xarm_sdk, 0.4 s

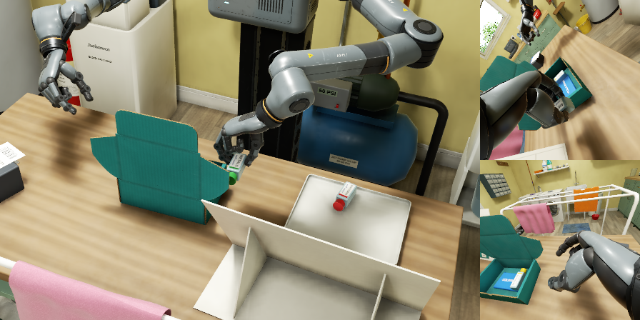R 582 -270 190, 7 70 -71, 99 -11 -1, 31, tips 17 14 123, 26 79 125, 6 44 75, -13 40 67. L 571 134 144, 14 1 -99, -5 100 0, 25, tips 17 -27 123, 26 -69 124, 6 -69 124, -13 -42 57. Base. Camera 1551 480 1001, -73 -26 -64, -36 93 3
right.set_servo_cartesian([582.5, -270.5, 189.6, -179.5, -44.9, 83.3])
right.set_gripper_position(277)
right.move_thumb(16.8, 13.6, 123.4)
right.move_index(26.5, 79.0, 124.8)
right.move_middle(5.6, 43.6, 75.1)
right.move_ring(-13.1, 40.3, 66.6)
left.set_servo_cartesian([571.1, 134.2, 143.9, -179.9, 8.2, -177.0])
left.set_gripper_position(223)
left.move_thumb(16.8, -27.3, 123.0)
left.move_index(25.5, -68.9, 124.4)
left.move_middle(5.6, -69.1, 124.0)
left.move_ring(-13.5, -42.0, 56.7)
base.move(0.0, 0.0, 0.0)

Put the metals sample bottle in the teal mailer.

right.set_servo_cartesian([581.9, -270.5, 190.0, -179.5, -44.9, 83.4])
right.set_gripper_position(280)
right.move_thumb(16.9, 13.4, 123.4)
right.move_index(26.9, 79.4, 124.8)
right.move_middle(5.6, 44.2, 75.8)
right.move_ring(-13.3, 40.2, 66.1)
left.set_servo_cartesian([580.3, 41.0, 137.3, -180.0, 8.7, -177.2])
left.set_gripper_position(95)
left.move_thumb(18.2, -40.4, 119.8)
left.move_index(24.6, -60.9, 122.5)
left.move_middle(5.6, -63.0, 122.1)
left.move_ring(-13.3, -41.3, 57.4)
